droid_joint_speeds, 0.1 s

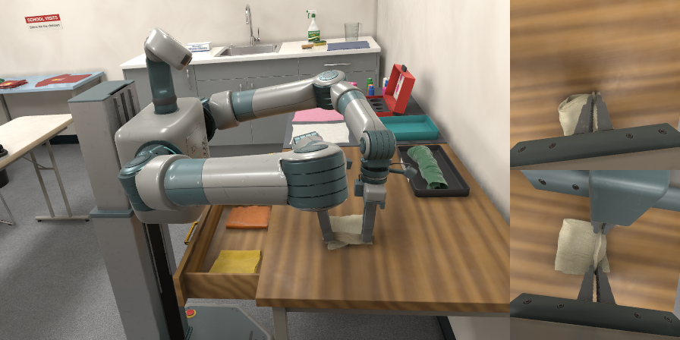R joints 105 28 -105 130 -95 77 -78, 478 -87 844, 17 0 -99, 0 -100 0, 7. L joints 100 3 -103 83 106 -80 -103, 580 -86 843, -8 0 -100, 0 -100 0, 8. Torso joints 575. Base. Camera 471 -1057 1497, -16 89 -42, 99 14 -9

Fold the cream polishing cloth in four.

[0.09, -0.03, 0.10, -0.01, 0.16, 0.05, -0.01, 0.95, 0.07, 0.05, 0.06, 0.04, 0.05, -0.08, 0.00, 0.97, 0.001, 0.000, 0.000, 0.00]
